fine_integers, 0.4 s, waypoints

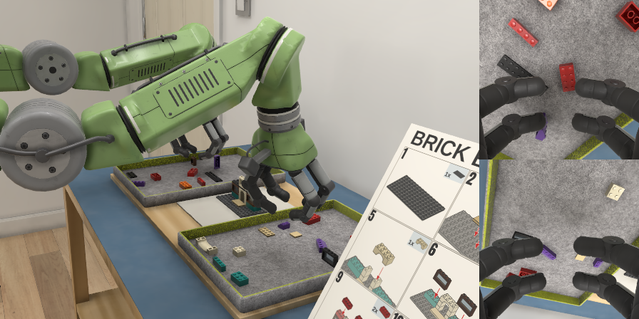R 523 -230 101, 22 10 -97, -43 90 0, 24, tips 18 -20 130, 18 20 130, -18 20 131, -18 -20 131. L 551 209 57, 0 0 -100, -64 77 0, 24, tips 18 20 130, 18 -20 131, -18 -20 131, -18 20 131. Base. Camera 113 -865 425, 43 85 -31, 89 -45 1
52350,-22970,10089,-6331,28282,790,2445,1842,-2045,13021,1842,2000,13048,-1842,1972,13083,-1842,-2024,13052,55145,20910,5724,10750,-29514,62,2377,1835,2019,13032,1842,-1958,13087,-1842,-1962,13059,-1842,1997,13059,0,0,0

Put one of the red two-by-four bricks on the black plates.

52356,-22974,10079,-6329,28284,791,2443,1842,-2038,13022,1842,1964,13037,-1842,1901,13043,-1842,-1951,13036,55083,22645,4932,13378,-28416,-73,2376,1835,2013,13033,1842,-1968,13079,-1842,-1972,13051,-1842,1969,13046,12,-4,-1
